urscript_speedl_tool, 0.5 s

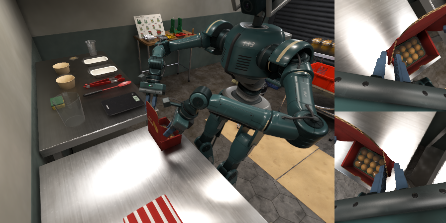R -81 491 671, -14 84 -52, -94 5 34, 18. L 0 489 521, -51 85 15, 23 -4 97, 18. Base. Camera 606, 0 60 80, 100 0 0

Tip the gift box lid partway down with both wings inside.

speedl(in_tool([-0.005, 0.007, -0.068, 0.06, 0.07, -0.08]), a=5) # right
rq_move(186) # right
speedl(in_tool([-0.004, -0.009, -0.068, -0.07, 0.07, 0.09]), a=5) # left
rq_move(185) # left
set_base([0.000, 0.000, 0.000])
